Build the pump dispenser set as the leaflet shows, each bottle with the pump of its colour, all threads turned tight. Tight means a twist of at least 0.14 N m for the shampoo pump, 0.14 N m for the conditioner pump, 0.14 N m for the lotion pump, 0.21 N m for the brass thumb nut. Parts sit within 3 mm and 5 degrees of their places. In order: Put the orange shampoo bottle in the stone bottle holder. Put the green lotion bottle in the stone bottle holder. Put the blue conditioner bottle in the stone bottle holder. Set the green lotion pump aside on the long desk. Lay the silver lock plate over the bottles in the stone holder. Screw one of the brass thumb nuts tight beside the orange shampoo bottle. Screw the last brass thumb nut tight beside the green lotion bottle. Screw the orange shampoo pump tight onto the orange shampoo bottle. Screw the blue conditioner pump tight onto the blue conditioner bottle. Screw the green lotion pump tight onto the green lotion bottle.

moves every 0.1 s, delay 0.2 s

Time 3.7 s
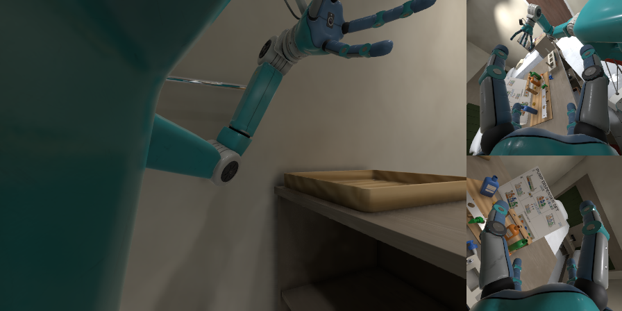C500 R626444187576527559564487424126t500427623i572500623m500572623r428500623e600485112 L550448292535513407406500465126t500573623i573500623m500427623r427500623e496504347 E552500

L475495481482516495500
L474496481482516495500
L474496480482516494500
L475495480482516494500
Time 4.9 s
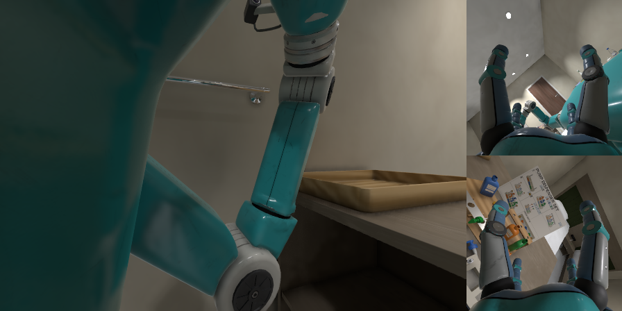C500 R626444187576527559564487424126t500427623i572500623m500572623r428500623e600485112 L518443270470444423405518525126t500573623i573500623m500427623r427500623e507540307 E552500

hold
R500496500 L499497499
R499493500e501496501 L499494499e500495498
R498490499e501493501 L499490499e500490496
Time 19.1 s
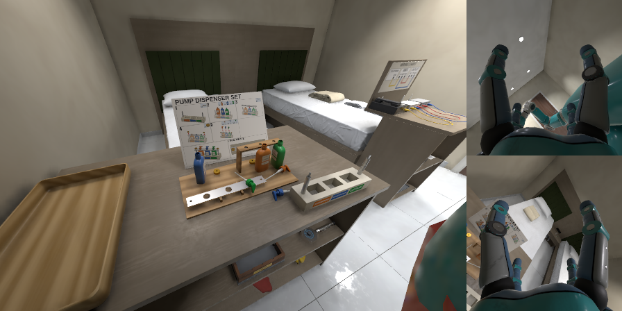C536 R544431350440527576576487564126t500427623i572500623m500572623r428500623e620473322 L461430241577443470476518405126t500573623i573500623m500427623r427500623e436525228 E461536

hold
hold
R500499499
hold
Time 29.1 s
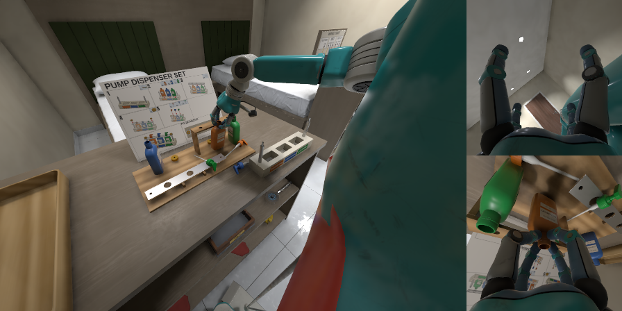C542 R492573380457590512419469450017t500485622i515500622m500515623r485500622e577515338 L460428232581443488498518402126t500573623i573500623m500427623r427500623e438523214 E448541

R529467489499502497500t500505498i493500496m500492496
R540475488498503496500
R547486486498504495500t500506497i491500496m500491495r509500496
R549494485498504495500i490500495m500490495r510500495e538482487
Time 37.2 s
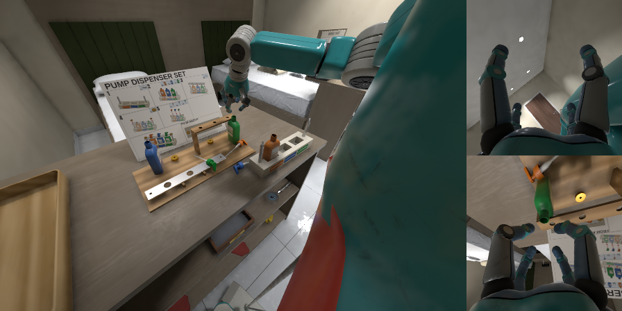C542 R505561392489591539412472539044t500471623i529500623m500528623r472500623e576514339 L460428232581443488498518402126t500573623i573500623m500427623r427500623e438523214 E448541

R500519501t500503499i496500499m500495499r505500499
R500516500t500501501i500500501m500500501r499500501
R500512499t500501500i498500500m500498500r502500500
R501509499t500505499i493500498m500493498r507500498
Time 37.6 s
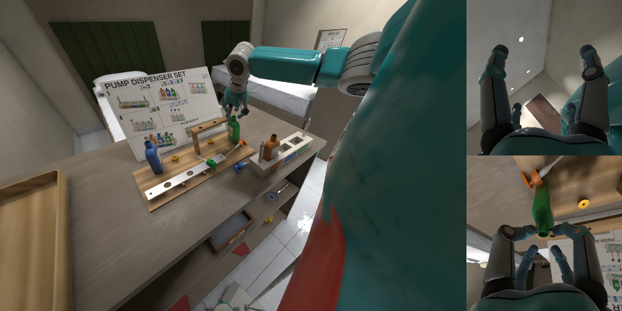C542 R504570393489591539412473539036t500475622i525500622m500524622r477500622e574517337 L460428232581443488498518402126t500573623i573500623m500427623r427500623e438523214 E448541

R501506500t500501500i499500500m500499500r501500500
Rt500499501i502500501m500502501r497500501
hold
Rt500503500i498500501m500498501r502500501
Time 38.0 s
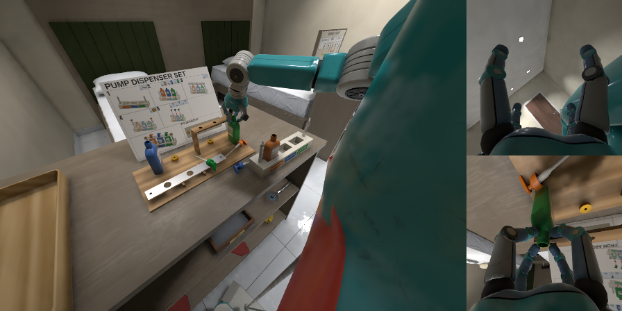C542 R505574393489591539412473539030t500477622i522500622m500521622r480500622e573518336 L460428232581443488498518402126t500573623i573500623m500427623r427500623e438523214 E448541

Rt500512500i490500501m500489501r511500501
Rt500512500i489500500r512500500
Rt500504500i495500499m500496499r504500499
Rt500504498i493500497m500492496r507500496
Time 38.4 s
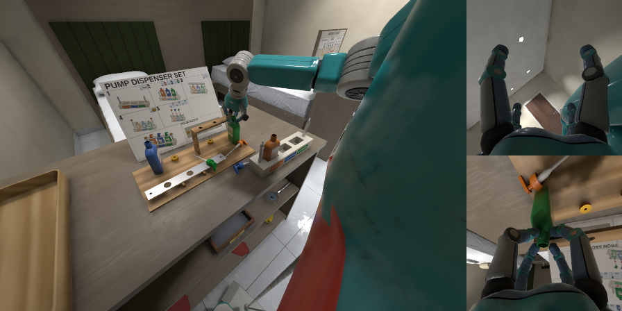C542 R504574393489591539412473539022t500483623i519500624m500518624r482500624e573518336 L460428232581443488498518402126t500573623i573500623m500427623r427500623e438523214 E448541

Rt500507496i490500495m500487493r512500494
Rt500509495i488500494m500486493r514500493
Rr513500494
Rr512500494
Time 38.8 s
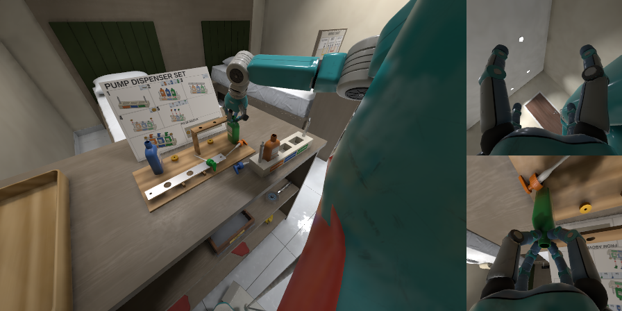C542 R505574393489591539412473539016t500486623i516500623m500515623r485500623e573518336 L460428232581443488498518402126t500573623i573500623m500427623r427500623e438523214 E448541

hold
Rt500506497i491500496m500489495r510500495
R499499499500499500500t500505498i493500497m500491496r508500496
R491498497499493498500
R483497492498488496500
R479497481498488496500
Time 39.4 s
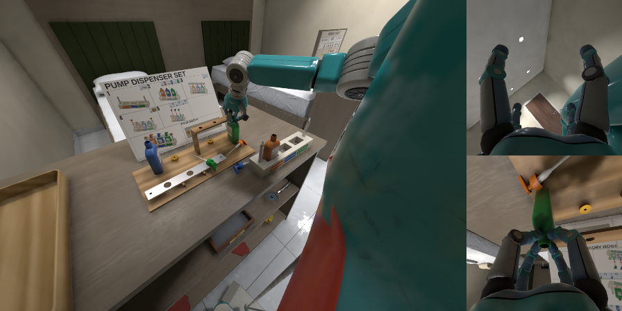C542 R504574393488592538411473537016t500486623i515500622m500515623r485500623e573518336 L460428232581443488498518402126t500573623i573500623m500427623r427500623e438523214 E448541

R480498471498490498500
R480498468498491498500
R482497472498490498500
R487490481498483497500
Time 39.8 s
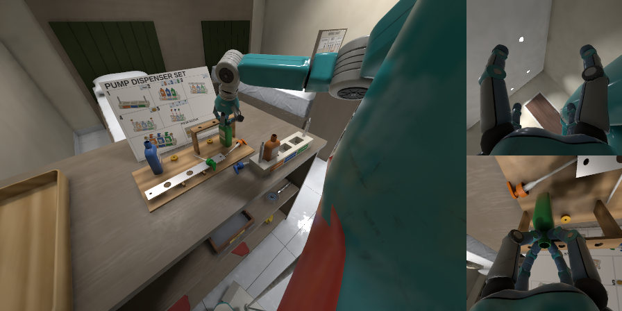C542 R496574383487593534405479522016t500486623i515500623m500515623r486500623e569518337 L460428232581443488498518402126t500573623i573500623m500427623r427500623e438523214 E448541

R498484489496475495500
R516477497495468495500t500507496i492500496m500490495r509500496
R532474503495463495500i491500496m500489495
R540478509495460496500i490500496r510500496
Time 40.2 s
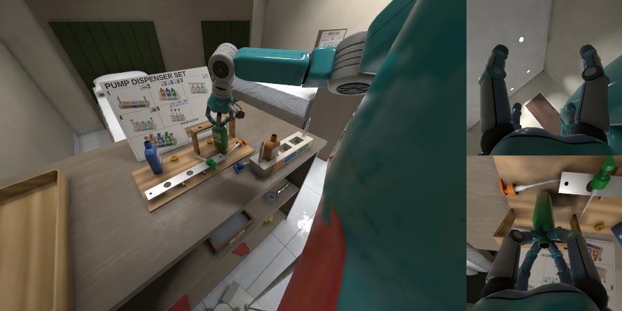C542 R492569376484595525401485494016t500486623i515500623m500515623r486500623e569516339 L460428232581443488498518402126t500573623i573500623m500427623r427500623e438523214 E448541

R542484513495460498500t500508496i489500495m500487494r511500495
R541483515496467500500
R541478515498475501500
R548483512499481501500m500488494
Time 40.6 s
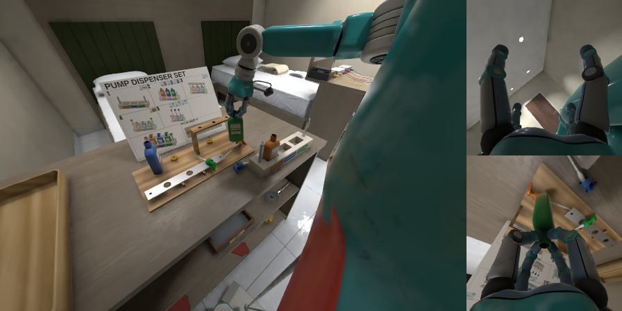C542 R508562380478597508419487443015t500486622i515500623m500515623r486500623e583503343 L460428232581443488498518402126t500573623i573500623m500427623r427500623e438523214 E448541

R556493508499483501500
R561499506499483501500
R561500506499484501500
R559500506499485501500
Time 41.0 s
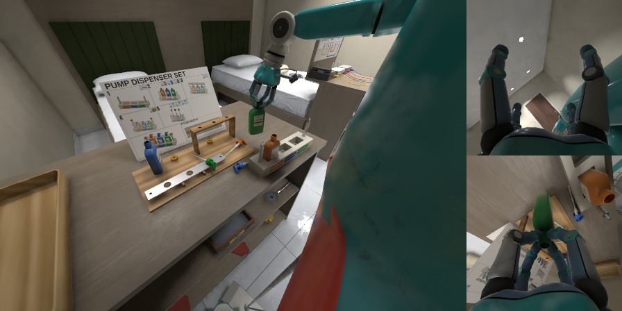C542 R530557385476597500439484422015t500486622i515500623m500515623r486500623e597492342 L460428232581443488498518402126t500573623i573500623m500427623r427500623e438523214 E448541

R559500505499486501500
R557503499499489501500
R552507492500491501500
R539509488500493501500
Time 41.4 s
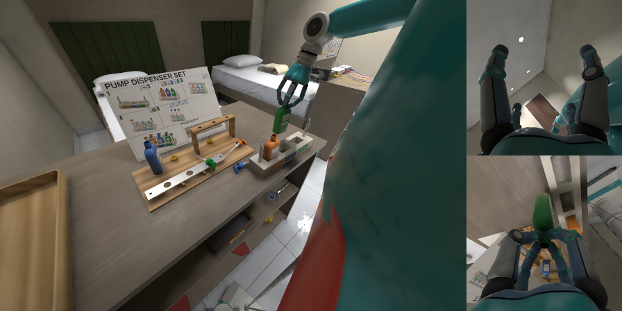C542 R555557387474596493457482412015t500486622i515500623m500515623r486500623e609485335 L460428232581443488498518402126t500573623i573500623m500427623r427500623e438523214 E448541

R525508487500495501500
R513505491
R505501496
hold
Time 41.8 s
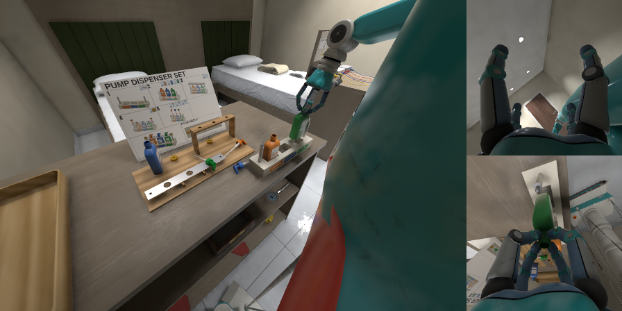C542 R570561382473596491465481408015t500486622i515500623m500515623r486500623e617483328 L460428232581443488498518402126t500573623i573500623m500427623r427500623e438523214 E448541

hold
R501500500
R502502500500498500500
R502503500500496500500i489499495r510499495
R502504500500495500500i489499495r510499495
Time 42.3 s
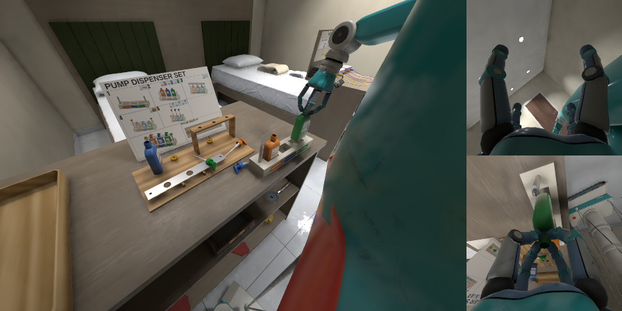C542 R571561382473596491465481408015t500486622i515500623m500515623r486500623e617483328 L460428232581443488498518402126t500573623i573500623m500427623r427500623e438523214 E448541

R502504500500496500500i489499495r510499495
R502504500500497500500i489499495r510499495
R501504500i489499495r510499495
R501505500i489499494r510499495
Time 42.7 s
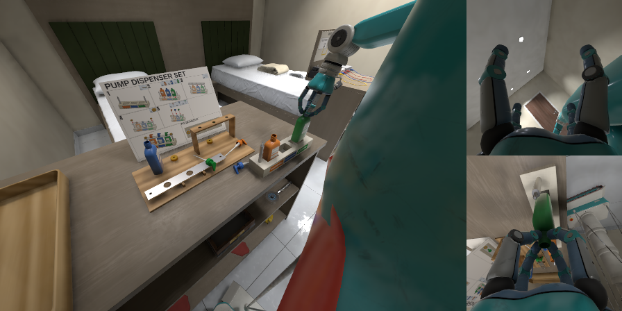C542 R572563382474596489471481406015t500486622i515500623m500515623r486500623e617485328 L460428232581443488498518402126t500573623i573500623m500427623r427500623e438523214 E448541

R500505500i489499494r510499495
R500504499i489499494r510499495
R500504499t500507496i491498496m500490495r508498496
R501505499t500506497i493499497m500492496r506499497
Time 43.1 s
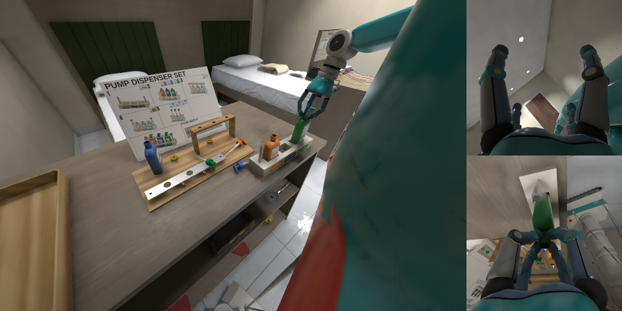C542 R572566382474596489472481406015t500486622i515500622m500515623r486500623e616487328 L460428232581443488498518402126t500573623i573500623m500427623r427500623e438523214 E448541

R501505500i493499497r506499497
R501505500i493499496r507498497
R500504500i493499496r507498497
R500504500i493498496r507498497
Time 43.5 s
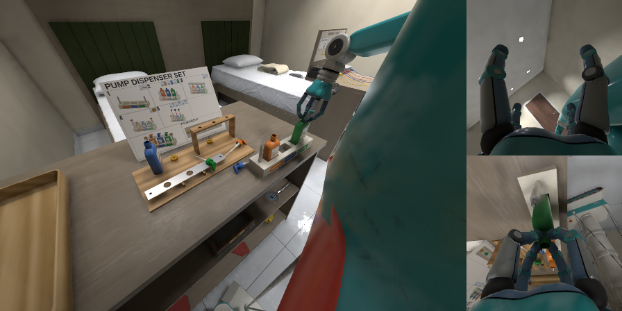C542 R572568382474596489472481406016t500486622i515500623m500515623r486500623e615489328 L460428232581443488498518402126t500573623i573500623m500427623r427500623e438523214 E448541

R500504499i493499497r507498497
R500505499i493498497r506498497
R501505500i493498497r506498497
R501504500i493498497r506498498
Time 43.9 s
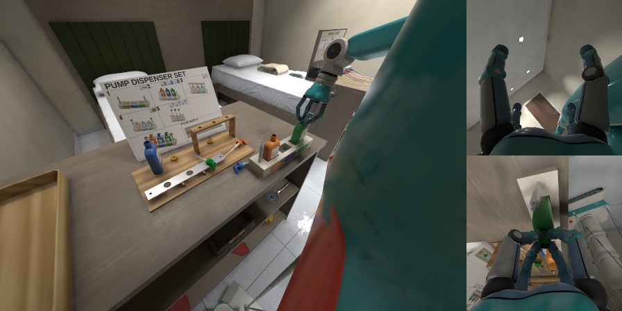C542 R572571382474596489472481406016t500486622i515500622m500515623r486500623e615490328 L460428232581443488498518402126t500573623i573500623m500427623r427500623e438523214 E448541

R500504500i493498497r506498498
R500503499i493498497r506498498
R501502499i493498497r507498497
Ri493498497r507498497
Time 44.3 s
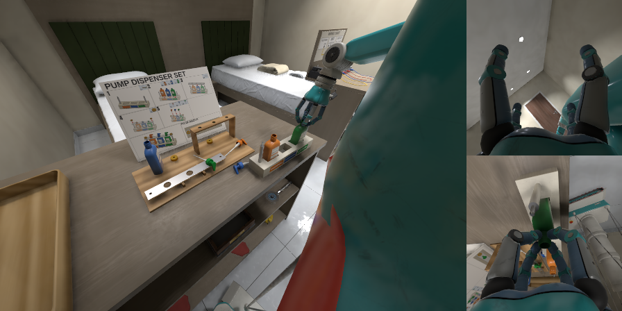C542 R572573382474596489472481406016t500486622i515500622m500515623r486500623e614492328 L460428232581443488498518402126t500573623i573500623m500427623r427500623e438523214 E448541

Ri492498497m500491496r507498497
Rt500507496i491498496m500490495r509498496
Rt500506497i493499497m500492496r507499497
Rt500502499i498500499m500497499r502500499
Rt500499500i501500500m500501500r499500500
Rt500498500i502500500m500502500r498500500
Rt500497500i503500500m500503500r497500500
Rt500496500i505500500m500504500r496500500
Rt500493500i507500500m500507500r492500500
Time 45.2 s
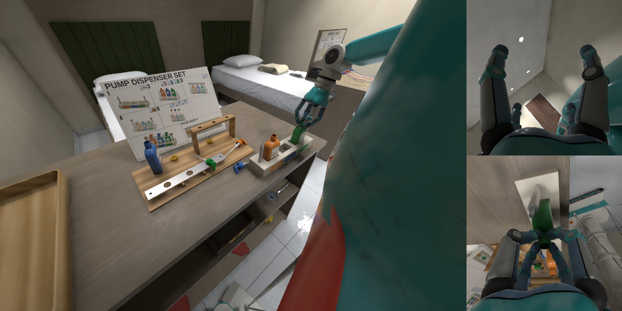C542 R572574382474596489472481406019t500484622i516500623m500517623r484500623e614493328 L460428232581443488498518402126t500573623i573500623m500427623r427500623e438523214 E448541

Rt500493500
hold
hold
Rt500499500
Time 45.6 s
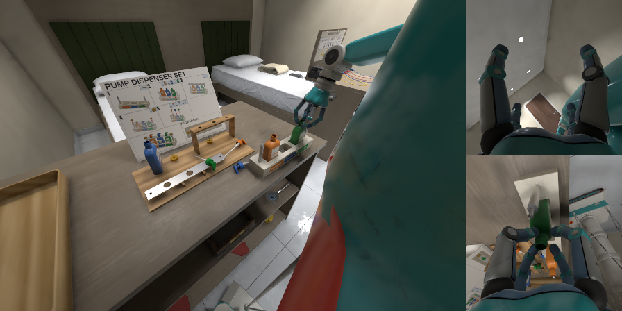C542 R572574382474596489472481406031t500478622i522500623m500522623r478500623e614493328 L460428232581443488498518402126t500573623i573500623m500427623r427500623e438523214 E448541

Rt500500501m500501500
Ri501500500
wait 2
R499488500t500496500i504500500m500504500r496500500
R498475499501501501500
R494462498501503501500
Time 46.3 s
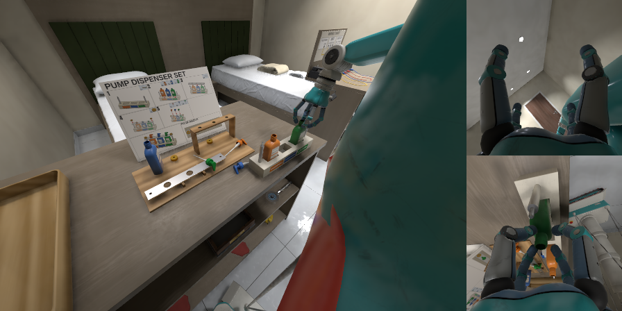C542 R572574382474596489472481406036t500475623i525500623m500525623r475500623e614493328 L460428232581443488498518402126t500573623i573500623m500427623r427500623e438523214 E448541

R487455496500505501500
R474455493500506501500
R462464490500507502500
R452478488500507502500
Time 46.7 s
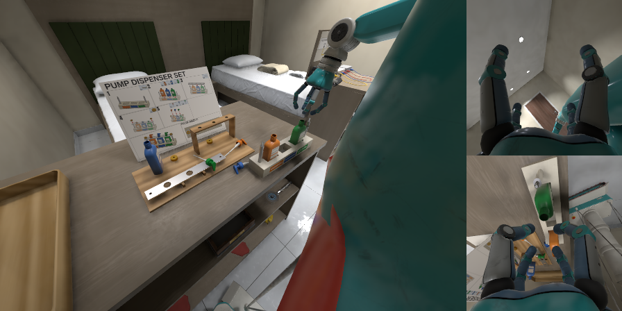C541 R567558381473596491467482407043t500472623i528500623m500528623r472500623e617483328 L460428232581443488498518402126t500573623i573500623m500427623r427500623e438523214 E448541

R447490487499507502500
R444497487499507502500
R444499487500507502500
R444499486500507502500
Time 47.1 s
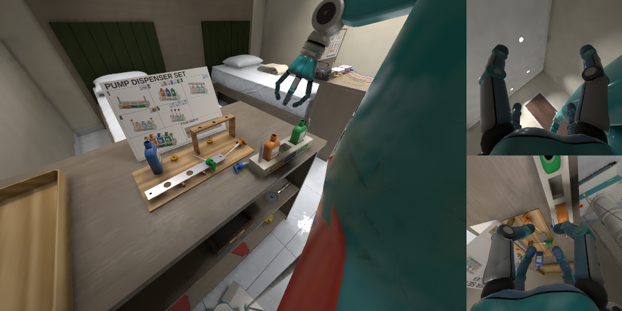C542 R547550376470595493458481411044t500472623i528500623m500529623r472500623e615478331 L460428232581443488498518402126t500573623i573500623m500427623r427500623e438523214 E448541

R444499485500507502500
R444499486500507502500
R444499486500507502500
R445499486499506502500
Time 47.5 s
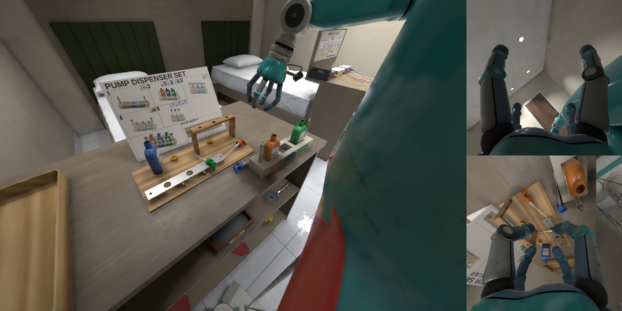C542 R522550370467594497450479416044t500472623i528500623m500529623r472500623e605485338 L460428232581443488498518402126t500573623i573500623m500427623r427500623e438523214 E448541

R444499485499506502500
R445499486500507502500
R445499486500507503500
R445499486500507503500
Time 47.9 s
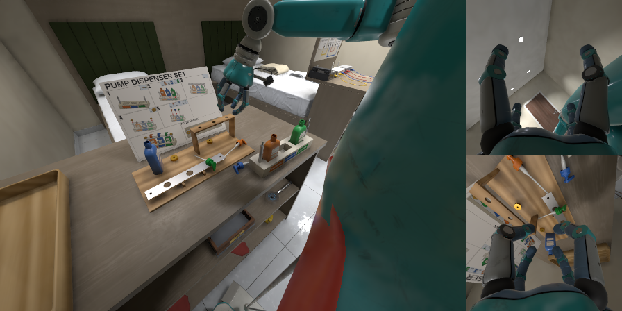C542 R498550364465594499443477421044t500472623i528500623m500529623r472500623e589496344 L460428232581443488498518402126t500573623i573500623m500427623r427500623e438523214 E448541

R444499485500506502500
R444499485499506502500
R444499486499507502500
R446501486500507502500
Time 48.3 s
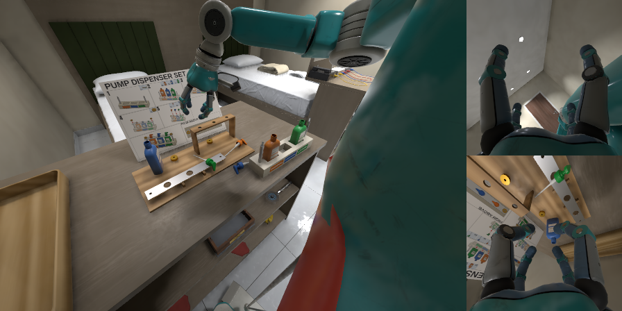C542 R473550358462592502436475427044t500472623i528500623m500529623r472500623e568505346 L460428232581443488498518402126t500573623i573500623m500427623r427500623e438523214 E448541

R446505486500507503500
R451513487499508503500
R458520488499508503500
R469521491500506503500
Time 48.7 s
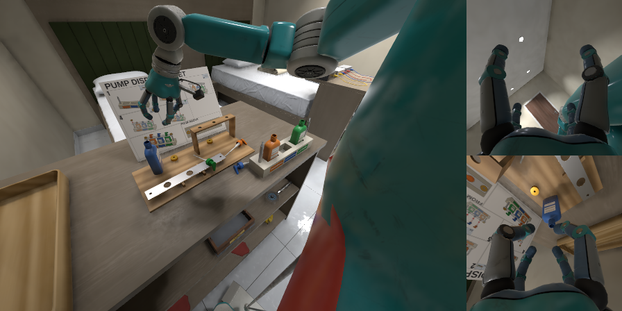C542 R449552352459591505430472435044t500472623i528500623m500529623r472500623e546509343 L460428232581443488498518402126t500573623i573500623m500427623r427500623e438523214 E448541

R480517494500504503500
R491509497500503502500
R497503499
hold
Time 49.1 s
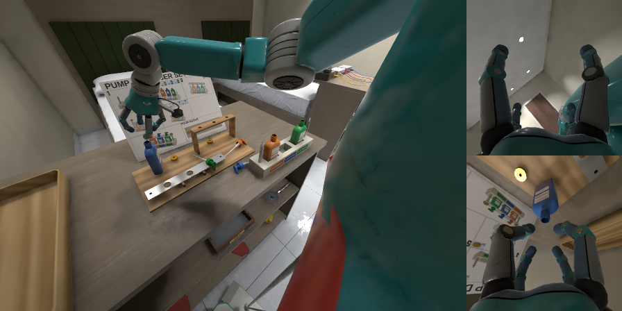C542 R437560349456590507426469441044t500472623i528500623m500529623r472500623e533513337 L460428232581443488498518402126t500573623i573500623m500427623r427500623e438523214 E448541

hold
hold
R500508499t500502500i499500500m500498500r502500500
R498517498t500506498i494500498m500493498r507500498
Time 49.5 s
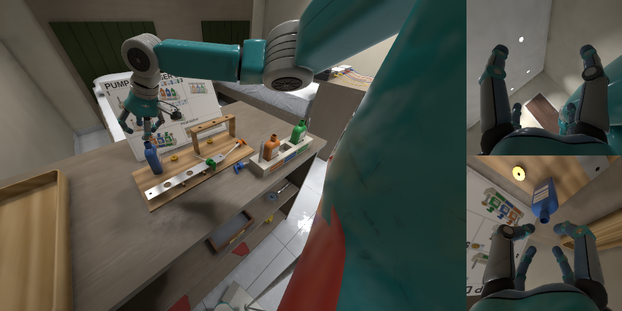C542 R437561349456590508425469441044t500472623i528500623m500529623r472500623e532514336 L460428232581443488498518402126t500573623i573500623m500427623r427500623e438523214 E448541

R498521498t500501500i499500500m500499500r501500500
R498518499t500504499i495500499m500495499r505500499
R500516499t500500501i500500501m500500501r500500501
R501513499t500502500i498500500m500498500r502500500
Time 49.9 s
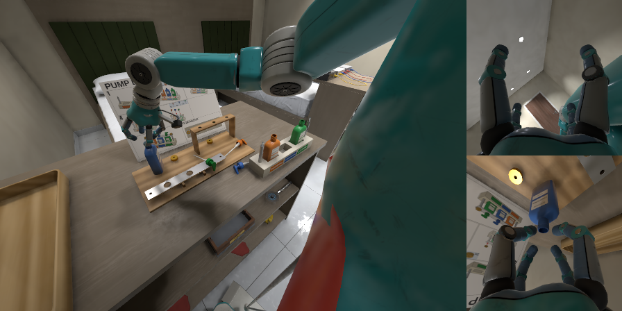C542 R436568348456590508425469441037t500475623i526500622m500525622r475500622e531516334 L460428232581443488498518402126t500573623i573500623m500427623r427500623e438523214 E448541

R501509499t500505498i493500498m500493498r507500498
R501505499t500499501i500500501m500501501r499500501
R501502500t500498501
hold
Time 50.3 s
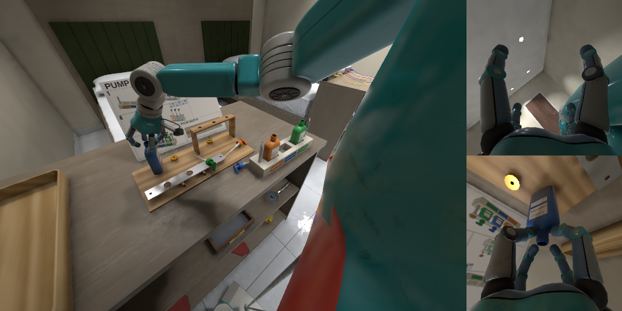C542 R435574348456590508425468442029t500479622i521500621m500521622r479500622e530517332 L460428232581443488498518402126t500573623i573500623m500427623r427500623e438523214 E448541

Rr498500500
Rt500504500i496500500m500495500r505500500
Rt500512500i488500500m500487500r512500500
Rt500512500i488500500m500487500r512500500
Rt500503499i495500498m500495498r505500498
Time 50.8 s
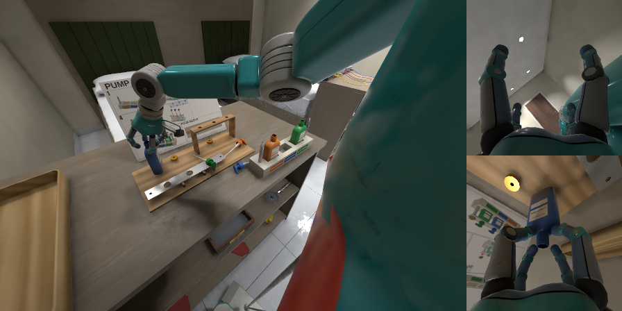C542 R436574348456590508425468441034t500477623i523500623m500524624r476500623e530518332 L460428232581443488498518402126t500573623i573500623m500427623r427500623e438523214 E448541

Rt500504497i494500496m500493495r509500495
Rt500508494i491500494m500488492r513500492
Rm500489494
Rt500506497i494500497m500493497r509500496
